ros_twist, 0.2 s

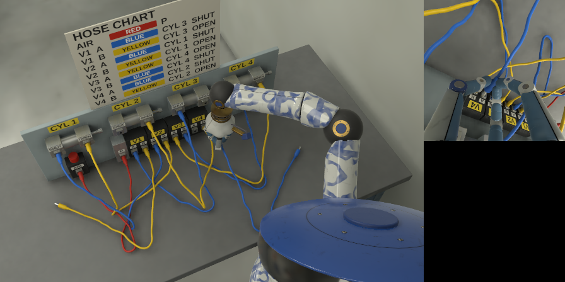R 558 76 148, 9 1 -100, -3 100 0, 6, tips 0 -15 145, 7 7 144, -4 8 142. Base. Camera -217 440 1387, 52 -23 -82, -42 -91 -1

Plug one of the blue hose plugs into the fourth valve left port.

twist: {linear: {x: 0.145, y: 0.000, z: -0.089}, angular: {x: -0.02, y: -0.06, z: 0.12}}
gripper: {position: 0.009}
thumb: {thumb_x: 0.000, thumb_y: 0.000, thumb_z: 0.000}
index: {index_x: 0.000, index_y: 0.000, index_z: 0.000}
middle: {middle_x: 0.000, middle_y: 0.000, middle_z: 0.000}
cmd_vel: {linear: {x: 0.000, y: 0.000}, angular: {z: 0.00}}
